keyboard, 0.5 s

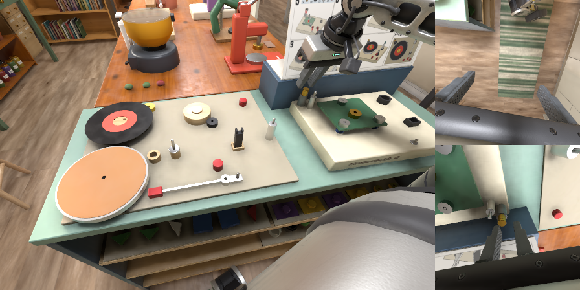R 232 272 469, -8 95 31, -97 -1 -24, 23. L -430 176 -52, 0 100 0, 3 0 -100, 110. Base. Head -32 48. Camera 387, 0 74 67, 100 0 0

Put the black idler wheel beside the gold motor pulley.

R> a60 r11 s26 k12 e36 j1 z19
